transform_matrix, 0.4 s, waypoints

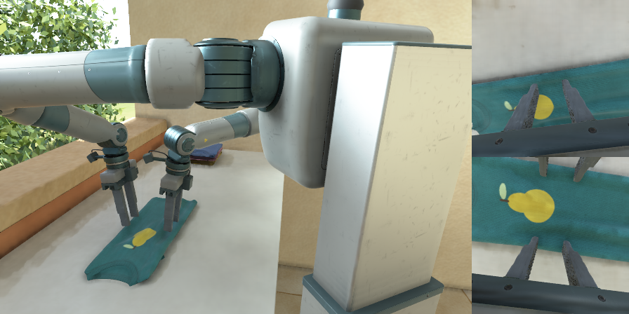R 378 274 845, 7 11 -99, 84 -55 0, 46. L 449 385 846, -8 -12 -99, 84 -55 0, 46. Base. Camera -462 454 1339, 86 -39 -32, -40 -91 3
right matrix: 0.543 0.837 0.072 0.378 0.830 -0.547 0.109 0.274 0.130 0.000 -0.991 0.845; gripper: 0.046
left matrix: 0.542 0.836 -0.082 0.449 0.828 -0.548 -0.117 0.385 -0.143 -0.004 -0.990 0.846; gripper: 0.046
base: 0.000 0.000 0.000

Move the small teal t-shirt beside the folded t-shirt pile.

right matrix: 0.542 0.837 0.073 0.379 0.830 -0.547 0.111 0.276 0.132 0.000 -0.991 0.818
left matrix: 0.538 0.839 -0.080 0.449 0.831 -0.544 -0.114 0.385 -0.139 -0.005 -0.990 0.821
